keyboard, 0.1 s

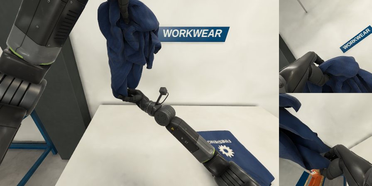R -85 271 478, -99 -12 1, 1 0 100, 25, tips 15 25 124, 21 64 126, 4 65 125, -12 65 122, -28 64 109. L -41 -44 456, 8 70 71, -8 71 -70, 10, tips 17 -26 125, 22 -51 126, 7 -50 127, -13 -49 122, -27 -49 110. Base. Head 0 29. Camera 708, 0 48 88, 100 0 0

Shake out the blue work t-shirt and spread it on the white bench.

R> x9 thumb 0 2 0 index 0 -2 0 middle 0 -2 0 ring 0 -2 0 little 0 -2 0 L> x9
